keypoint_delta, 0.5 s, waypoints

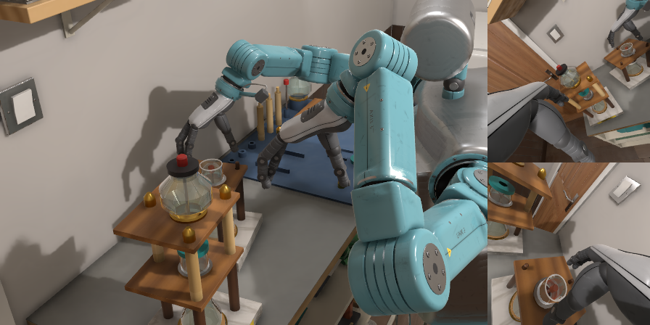R -112 630 1154, 0 100 0, -94 0 -33, 96, tips 15 -11 123, 24 100 126, 7 104 125. L 69 477 776, 0 100 0, 99 0 -16, 96, tips 15 12 123, 21 -106 124, 4 -106 125. Base. Camera 878, -3 50 87, 100 6 0

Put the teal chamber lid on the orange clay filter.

R558484548478500503521500497t500513502i500490500m500490500 L500500500
